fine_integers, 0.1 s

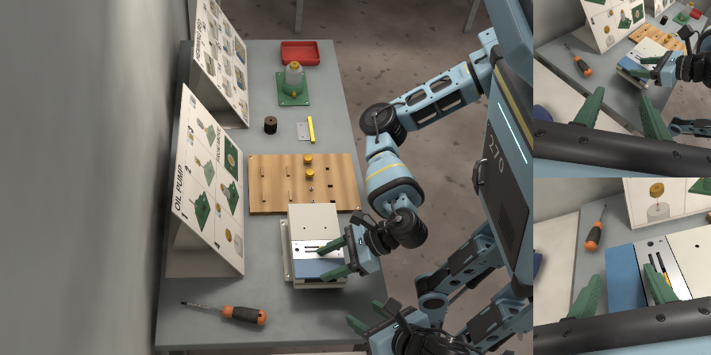R 468 79 85, 80 2 -60, 1 -100 -2, 60. L 428 280 219, 37 -73 -58, -89 -46 0, 50. Base. Camera 667 791 1193, -5 -66 -75, -100 5 3
46813,7928,8522,-27905,-22,-13938,6002,42838,28011,21861,20768,-12605,10732,5027,0,0,0

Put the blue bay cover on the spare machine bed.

47217,8008,9521,-27894,-8,-13944,6001,42858,28029,21890,20769,-12606,10733,5027,0,-10,-1
